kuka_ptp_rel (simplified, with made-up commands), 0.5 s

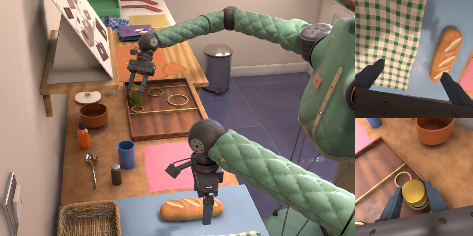R joints 72 68 -76 104 109 -50 -38, 802 -344 79, 32 64 -70, 89 -45 0, 43. L joints 89 71 -80 115 93 -98 44, 668 428 162, 0 0 -100, 0 -100 0, 110. Torso joints 573. Base. Camera 850 1158 915, -13 -83 -55, -99 14 2

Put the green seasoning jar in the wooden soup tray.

R: PTP_REL {A1 0.49, A2 0.01, A3 -1.42, A4 -0.21, A5 0.37, A6 0.86, A7 -0.65}
R: GRIP(32.9)
L: PTP_REL {A1 -0.04, A2 0.01, A3 -0.03, A4 0.01, A5 -0.04, A6 0.06, A7 0.00}
